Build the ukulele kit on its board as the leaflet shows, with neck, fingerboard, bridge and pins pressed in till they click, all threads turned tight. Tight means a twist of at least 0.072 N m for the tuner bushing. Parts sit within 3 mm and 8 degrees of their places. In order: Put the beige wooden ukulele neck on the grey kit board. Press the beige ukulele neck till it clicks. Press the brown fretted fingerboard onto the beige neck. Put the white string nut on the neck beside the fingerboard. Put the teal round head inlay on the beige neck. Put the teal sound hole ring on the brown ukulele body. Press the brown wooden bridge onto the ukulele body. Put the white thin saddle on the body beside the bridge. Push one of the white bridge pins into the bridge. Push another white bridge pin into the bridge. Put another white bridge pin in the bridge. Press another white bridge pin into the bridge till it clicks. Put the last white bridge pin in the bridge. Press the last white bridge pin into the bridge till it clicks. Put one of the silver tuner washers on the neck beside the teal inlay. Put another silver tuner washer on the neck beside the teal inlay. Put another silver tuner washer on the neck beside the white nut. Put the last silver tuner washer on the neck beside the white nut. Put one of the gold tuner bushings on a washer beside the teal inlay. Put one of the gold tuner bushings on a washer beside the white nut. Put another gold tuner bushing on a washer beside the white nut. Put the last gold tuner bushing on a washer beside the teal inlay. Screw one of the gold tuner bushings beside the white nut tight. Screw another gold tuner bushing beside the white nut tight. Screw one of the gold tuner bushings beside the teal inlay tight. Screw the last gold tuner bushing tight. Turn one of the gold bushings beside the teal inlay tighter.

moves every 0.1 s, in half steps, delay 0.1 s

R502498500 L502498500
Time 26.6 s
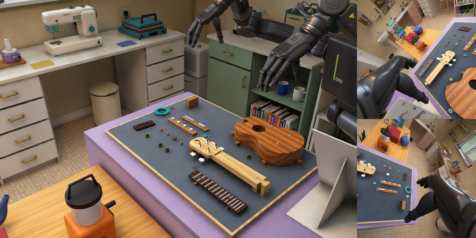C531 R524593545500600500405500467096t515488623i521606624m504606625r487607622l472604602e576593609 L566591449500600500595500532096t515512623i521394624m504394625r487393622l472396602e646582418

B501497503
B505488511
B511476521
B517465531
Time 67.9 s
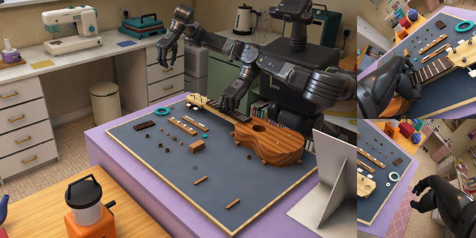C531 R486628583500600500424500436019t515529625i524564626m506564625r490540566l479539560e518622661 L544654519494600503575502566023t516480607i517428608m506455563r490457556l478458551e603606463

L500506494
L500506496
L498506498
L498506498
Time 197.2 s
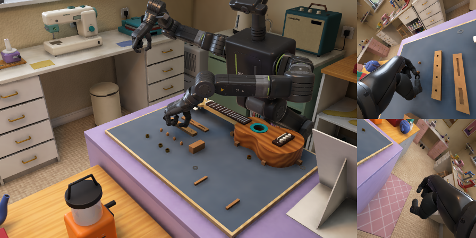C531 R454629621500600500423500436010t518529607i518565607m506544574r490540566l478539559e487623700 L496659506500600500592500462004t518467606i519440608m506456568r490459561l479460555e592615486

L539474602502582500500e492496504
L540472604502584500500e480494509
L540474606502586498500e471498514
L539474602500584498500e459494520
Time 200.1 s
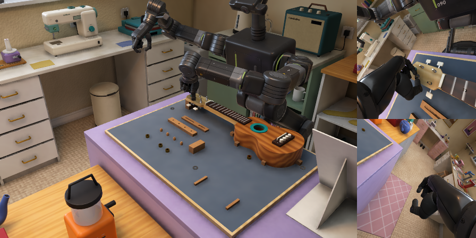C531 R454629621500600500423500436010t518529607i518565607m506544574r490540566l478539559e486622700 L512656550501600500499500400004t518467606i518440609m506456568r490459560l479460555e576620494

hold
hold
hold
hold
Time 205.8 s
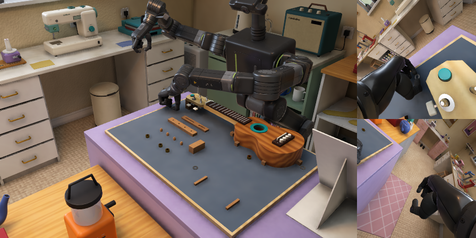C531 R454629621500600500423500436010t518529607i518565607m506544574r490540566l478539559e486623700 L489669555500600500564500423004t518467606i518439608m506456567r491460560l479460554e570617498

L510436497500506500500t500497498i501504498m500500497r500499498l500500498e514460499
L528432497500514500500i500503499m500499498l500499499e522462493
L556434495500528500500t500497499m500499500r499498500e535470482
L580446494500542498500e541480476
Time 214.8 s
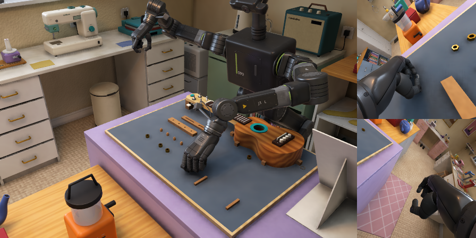C531 R454629621500600500423500436010t518529607i518565607m506544574r490540566l478539559e487622700 L510671453499600500577501564004t517466606i518438608m506457574r490460566l479461560e604615483

Lt501498498i501504498m500500497r500500498l500500498
Lt501496497i501506497r500500497l501500497
Lm500500497r500500497
L502508498t500495498i501507498m500500497r500500497l501499497
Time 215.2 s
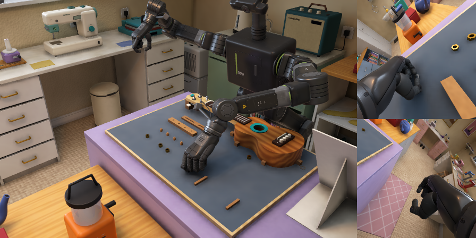C531 R454629621500600500423500436010t518529607i518565607m506544574r490540566l478539559e487622700 L510671453499600500577501564004t518466605i518438607m506457571r490460563l479461557e604615483

L502498498m500500497r500500497
L502486504500498498500m500500497r500500497l500500498
L501474520500496498500t500494497m500500497r500500497l500500498e520466503
L502468542500492500500
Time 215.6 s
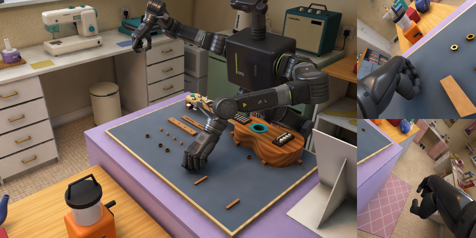C531 R454629621500600500423500436010t518529607i518565607m506544574r490540566l478539559e487622700 L510668455500600500576500565004t518467606i518439608m507456567r490460560l479460554e604613483

L505472566500488500500m500500497r500499497l500499498
L510474586500484500500t500496499i501504499m500500497l500499498
L514474605502482498500t500496498i501505498m500499498
L514474617502480498500t500495498m500499498r499499499l500499499
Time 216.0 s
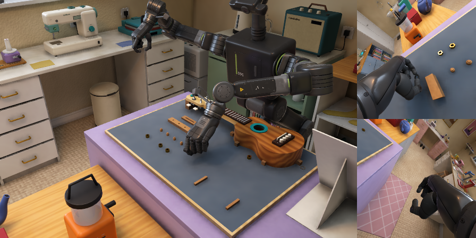C531 R454628621500600500423500436010t518529607i518565607m506544574r490540566l478539559e487623700 L512662472500600499569500572004t518467606i518439608m507456564r491459557l479459552e606606485

L513474626502478500500t500494497i501506497m500499499l500499499e491448520
L513474628500476500500t500493497r500498499e483444525
L515474629500478498500i501507497e474444529
L515474631502478498500e462446536
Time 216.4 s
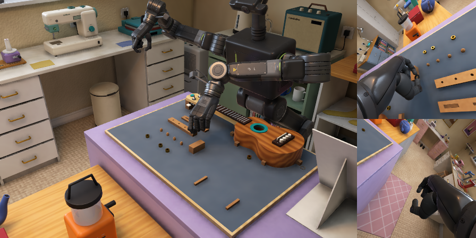C531 R454629621500600500423500436010t518529607i518565607m506544574r490540566l478539559e487622700 L515656497499600499558501582004t518467606i518439608m507455563r490458556l478458551e602597489

L515474629502478498500i501507496e452444545
L513472630502476498500r499499500e445442553
L514474623502478498500e443444559
L514478617502480498500
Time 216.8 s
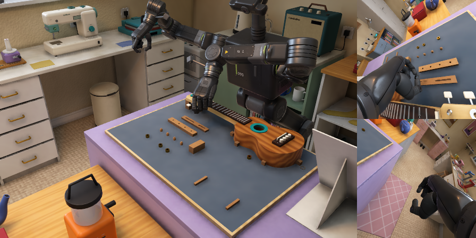C531 R454629621500600500423500436010t518529607i518565607m506544574r490540566l478539559e486623700 L517651519499600499546501589005t518467607i518440608m507455563r490457556l478458551e594590495

L511484602502482498500
L508492582502486498500
L505502554502490498500
L504512530i501506497
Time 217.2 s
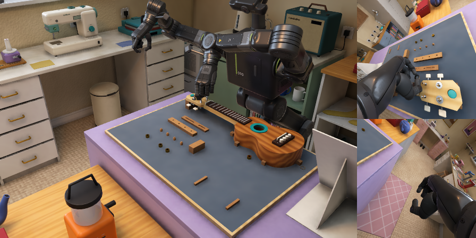C531 R454629621500600500423500436010t518529607i518565607m506544574r490540566l478539559e486622700 L520648539500600499535501594005t518467607i518440608m507455563r490457556l478458551e582583507

L501514510502498500500t500496498i501504498
Li501503498m500500501r500501501l500501501
L498504498m500500502
Lr500501502l501501502
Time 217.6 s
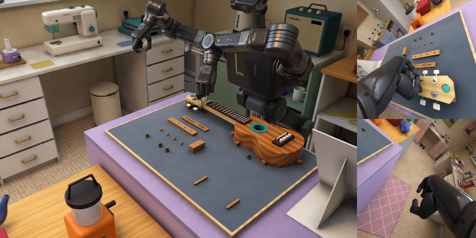C531 R454629621500600500423500436010t518529607i518565607m506544574r490540566l478539559e486622700 L520650541500600500534500594005t518467607i518439608m507455563r490457557l478459551e580583508

Li500503499m500500502
hold
hold
hold
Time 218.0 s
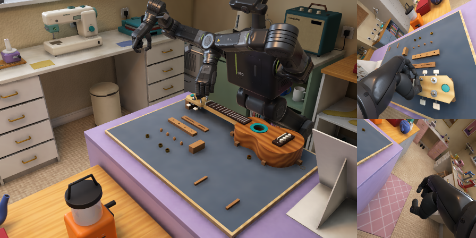C531 R454629621500600500423500436010t518529607i518565607m506544574r490540566l478539559e487622700 L520650541500600500534500594004t518467606i518439608m506455566r490458558l479459553e580583508

hold
L500502500
hold
hold
hold
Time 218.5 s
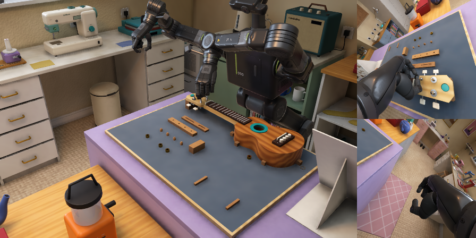C531 R454629621500600500423500436010t518529607i518565607m506544574r490540566l478539559e487622700 L520650541500600500534500594004t518467606i518439608m506455566r490458558l479459553e580583508

hold
L498506498
L498510500
L498512500
L498512498
L498512498
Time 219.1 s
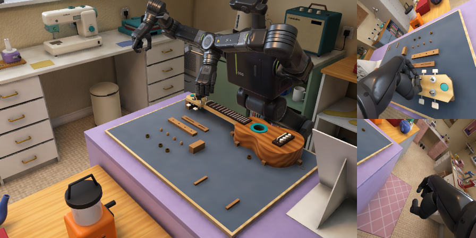C531 R454629621500600500423500436010t518529607i518565607m506544574r490540566l478539559e487622700 L520651542500600500534500594004t518467606i518439608m506455566r490458558l479459553e580584508

L500512498
L500514496
L500516496
L498516496t500497499i501504498
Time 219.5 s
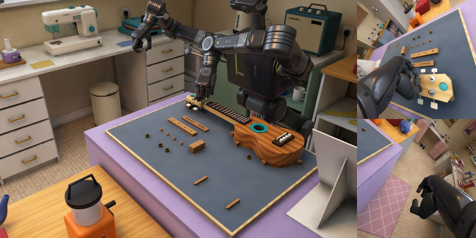C531 R454629621500600500423500436010t518529607i518565607m506544574r490540566l478539559e486622700 L520653542500600500534500594004t518466606i518439608m506455566r490458558l479459553e579584508

L498514498
L498514498
L500514498
Lt501496498
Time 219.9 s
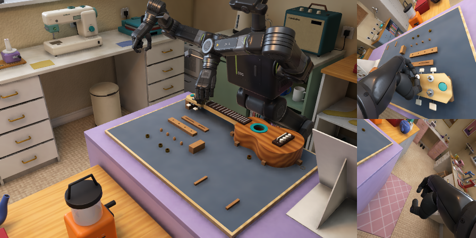C531 R454629621500600500423500436010t518529607i518565607m506544574r490540566l478539559e486622700 L520655541500600500534500594004t517467606i518440608m506455566r490458558l479459553e578585507

Li501504498m500500499r500500499l500500499
hold
Lm500500498r500499498l500499499
Lt500495498i500505498l500499499
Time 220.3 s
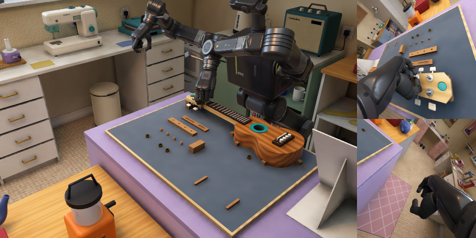C531 R454629621500600500423500436010t518529607i518565607m506544574r490540566l478539559e487622700 L520656541500600500534500594004t517466606i519440607m507455565r490458558l478459552e578586507

Lt500498499i500502499
Lt500500499i501500500m500500501r500501501l500501501
Lt500501500i500499500l500501501
Lt500502500i500498500
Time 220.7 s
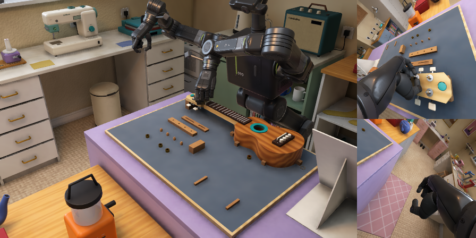C531 R454629621500600500423500436010t518529607i518565607m506544574r490540566l478539559e487622700 L520656542500600500534500594004t517467606i519440608m507455564r490458557l478459552e578586507

Lt500503500i499497500
Lm500500502r500500502l501500501
Lm500501505r500501504l501501504
Lt500501500m500501507r500500504
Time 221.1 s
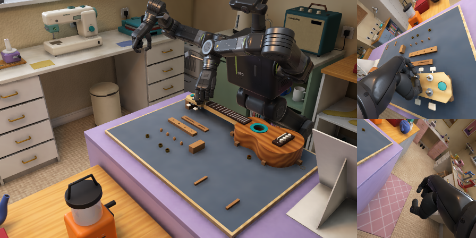C531 R454629621500600500423500436010t518529607i518565607m506544574r490540566l478539559e487622700 L520656542500600500534500594008t517469606i518437608m506455566r490458559l478459553e578586507

Lr500500504l500500503
Lm500500504r500500503l500500502
L498492496e507480512
L500476496m500500502r500500502l500500502
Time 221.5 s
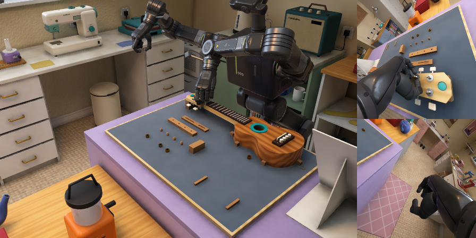C531 R454629621500600500423500436010t518529607i518565607m506544574r490540566l478539559e487622700 L520656542500600500534500594009t517470606i518436608m507456572r490459563l478460557e578586507

L511464483500502500500r500500502
L534462458500508500500
L556470429500512500500r500501501l501501501
L573484408500514500500
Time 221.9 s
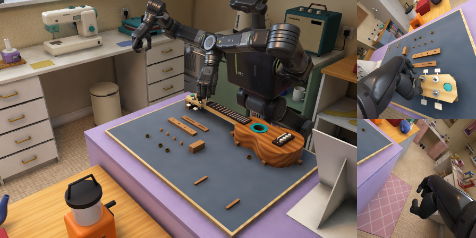C531 R454629622500600500423500436010t518529607i518565607m506544574r490540566l478539559e487622700 L524649537500600500537500593009t517470606i518436608m507456574r490459566l478460559e589583502

L579498400500514500500e635518437
L581504400500516500500e645530444
L583504402500516498500e654542452
L581504404500516498500e656554464
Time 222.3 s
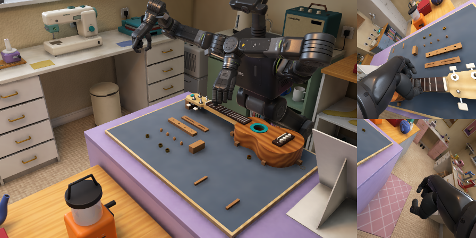C531 R454629621500600500424500436010t518529607i518565607m506544574r490540566l478539559e487622700 L538648520499600500545500589009t517470606i518436608m507456574r490460566l479461560e609588492

L583506400500516498500e663570475
L581506400500516500500e658580492
L583506400500516500500
L581504400500516500500
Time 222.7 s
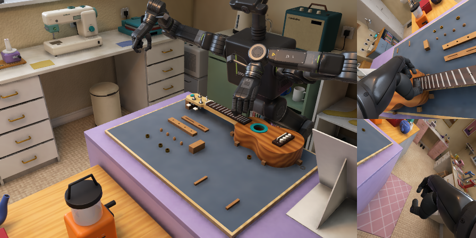C531 R454629621500600500423500436010t518529607i518565607m506544574r490540566l478539559e487622700 L556648499500600500556500583009t517470606i518436608m507456574r490460566l479461560e645606487

L581506400500516500500
L581504400500518500500
L581506400500516498500
L583506398500516498500
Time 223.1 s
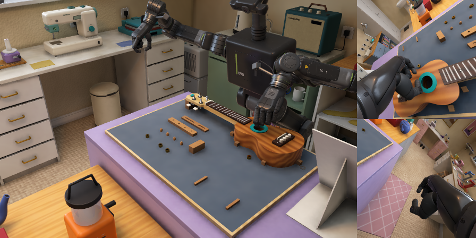C531 R454629621500600500423500436010t518529607i518565607m506544574r490540566l478539559e487622700 L570648483499600500564500577009t517470606i518436608m507456574r490460566l479461560e661619491

L583508398498516500500
L583508400498518500500e552564543
L577522408498516500500e542558538
L564542421500514500500e532552532
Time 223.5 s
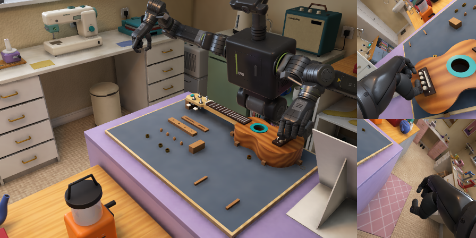C531 R454629621500600500423500436010t518529607i518565607m506544574r490540566l478539559e487622700 L589649461499600500573500568009t517470606i518436608m507456574r490460566l479461560e674633500

L545562442
L524568467500504498500
L507564488
L500548498
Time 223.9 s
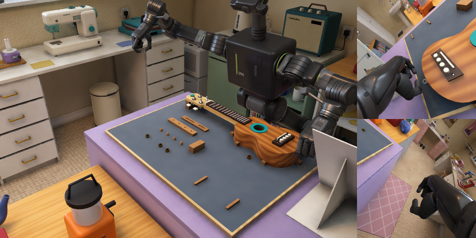C531 R454629621500600500423500436010t518529607i518565607m506544574r490540566l478539559e487622700 L597659452500600500576500565009t517470606i518436608m507456574r490460566l479461560e677637502

L498530498
L498516498
hold
hold
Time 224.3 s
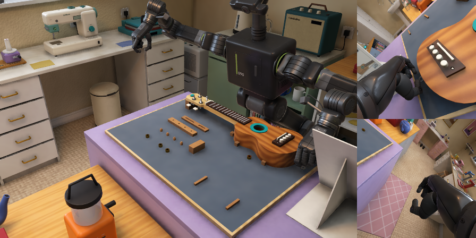C531 R454629621500600500423500436010t518529607i518565607m506544574r490540566l478539559e487622700 L597665452500600500576500564009t517470606i518436608m507456574r490460566l479461560e678639504

hold
hold
L498512498
L498522498500502502500
L498530498
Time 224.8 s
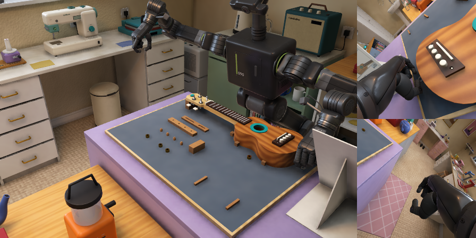C531 R454629621500600500423500436010t518529607i518565607m506544574r490540566l478539559e487622700 L597667452500600500577500564009t517470606i518436608m507456574r490460566l479461560e678639504

L498528498
L498524498
L500520498
Le511520515
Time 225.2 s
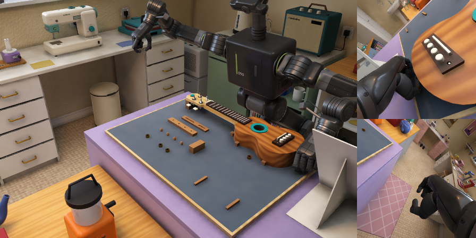C531 R454629621500600500423500436010t518529607i518565607m506544574r490540566l478539559e487622700 L597671452499600500577501564009t517470606i518437607m507456574r490460566l479461560e679640505

Li499499501
hold
Lt501498501i500502501
Lt500496501i500504501
hold
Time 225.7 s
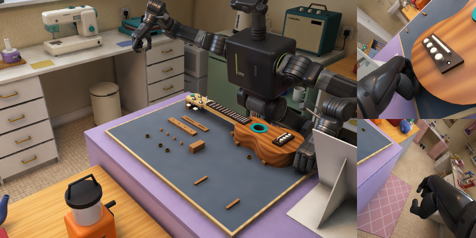C531 R454629621500600500423500436010t518529607i518565607m506544574r490540566l478539559e486623700 L597671452499600499577501564008t517470606i518437607m507456574r490460566l479461560e679640505

Lt500496500i500505500
Li501505500
hold
Lt500501499i500501499
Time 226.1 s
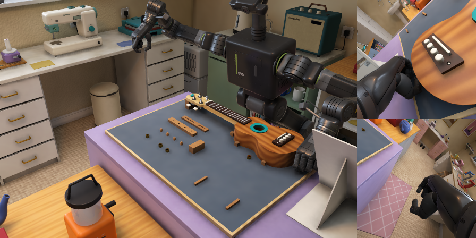C531 R454629621500600500423500436010t518529607i518565607m506544574r490540566l478539559e486623700 L597671452499600499577501564004t517467607i518439608m507456574r490460566l479461560e679640505

Lt501498498i501504498m500500498r500500498l500500499
L500512498t501495497i501506497m500500497r500500497l501500497
Lt501494498m500500497
Li501507498m500500497r500500497l501499497
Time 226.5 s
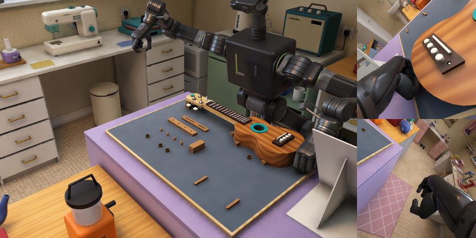C531 R454629621500600500423500436010t518529607i518565607m506544574r490540566l478539559e487623700 L597671452499600499577501564004t517467606i518440607m507456572r490460564l479461558e679640505

Lt501494497m500500497r500500497l500500497
L500510498m500500497
L500500498t501493497m500500497r500500497l500500498
L500486498
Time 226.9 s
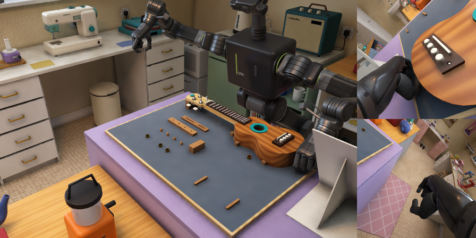C531 R454629621500600500423500436010t518529607i518565607m506544574r490540566l478539559e487623700 L597671452499600499577501564004t517467606i518440607m507456568r490460561l479461554e679640505

L500466498i501507497m500500497r500499497l500499498
L498446498
L490428503t501496498i501505497m500500497r500499498l500499498
L476420509500498498500t500498499i500503498m500499498r500499499l500499499
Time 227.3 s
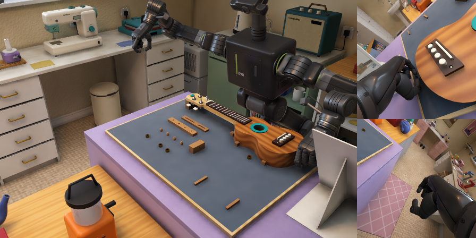C531 R454628621500600500423500436010t518529607i518565607m506544574r490540566l478539559e487623700 L597663452499600500577501564004t517467606i518440608m507456565r490459558l479460552e678638503

L449426527500494498500m500499500r499498500l500499500
L422442544500488500500l500500501
L401468559500486500500m500500502r500500501
L391488566502486500500t501497498i501504498
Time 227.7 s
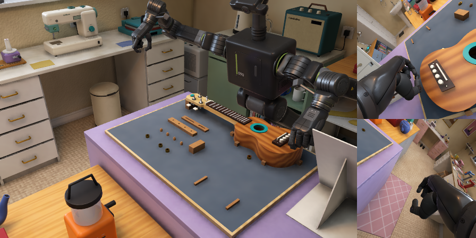C531 R454628621500600500423500436010t518529607i518565607m506544574r490540566l478539559e487623700 L586649459500600499573501568005t517467606i518440608m507455564r490458558l478459552e670629496

L387500568502484500500t501496498i501505498m499500500e440438467
L387500568500484500500t501495498m500500498r500499499l501499499e430428468
L394500574500484500500t500494497i501506497e427422474
L402500583500484500500i501507497r500499498l500499499
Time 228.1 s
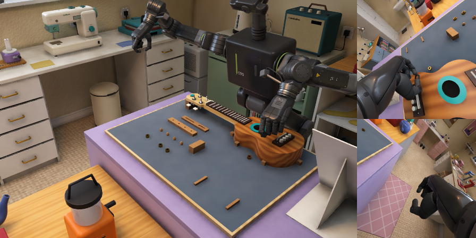C531 R454628621500600500423500436010t518529607i518565607m506544574r490540566l478539559e487622700 L565648472500600499566500575005t518467607i518440608m506455564r490458558l478459552e654614489

L415500597502482502500t500493497
L427500606502482502500
L440500613500484502500e404432505
L448500615500484500500m500499499e401426515
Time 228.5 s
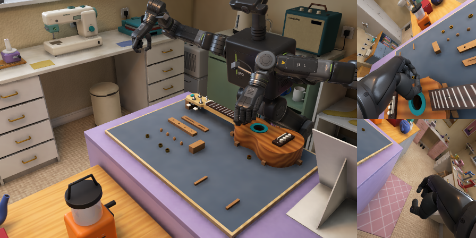C531 R454629621500600500423500436010t518529607i518565607m506544574r490540566l478539559e487622700 L549648492500600500557500582005t517467607i518440608m507456563r490457556l478458551e634600486

L452500617502484500500e393428526
L452500617502484500500e386430536
L450502619502484500500e378434548
L450500619502484500500e377436563
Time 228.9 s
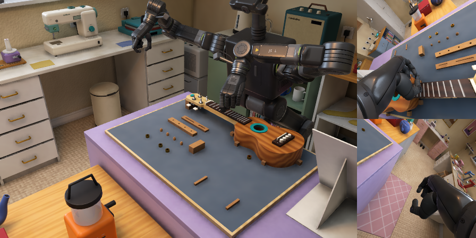C531 R454628621500600500423500436010t518529607i518565607m506544574r490540566l478539559e487622700 L539647516500600499548501588005t517467607i518440608m507455562r490457556l478458551e610587492

L452502615502484500500e382446572
L457500604502486500500e398454575
L465506588502488500500
L470506570502490500500
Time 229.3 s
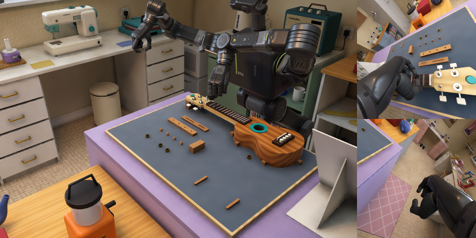C531 R454629622500600500423500436010t518529607i518565607m506544574r490540566l478539559e487622700 L531647535500600500539500592005t517467607i518440608m507455562r490457556l478458551e593581502

L480514543
L489518523500496500500
L494516506
Lt500495498i501505497
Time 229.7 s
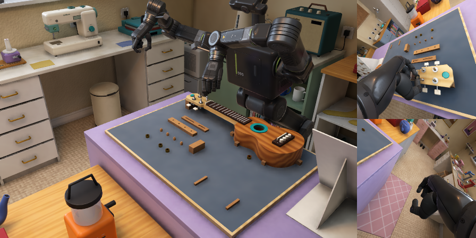C531 R454629621500600500423500436010t518529607i518565607m506544574r490540566l478539559e486622700 L527649546500600499534500594005t517467607i518440608m507455562r490457556l478458551e581579510

Lt500497499i501503498m500501501
Lm500501502r499500501l501501501
Lt500497498
Lm500500502r500501502
